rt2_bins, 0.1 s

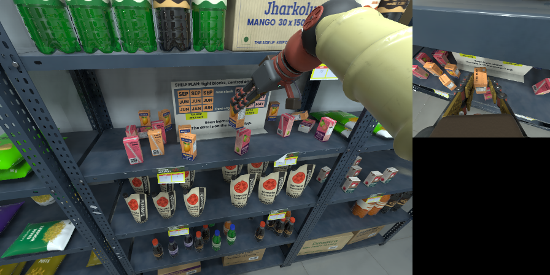R 538 -25 211, 69 21 -70, 29 -96 0, 35. Base. Head -10 32. Camera 61 176 400, 83 -15 -53, -17 -98 0

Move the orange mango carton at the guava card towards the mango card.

0 128 135 124 128 128 142 255 128 128 128 128 128
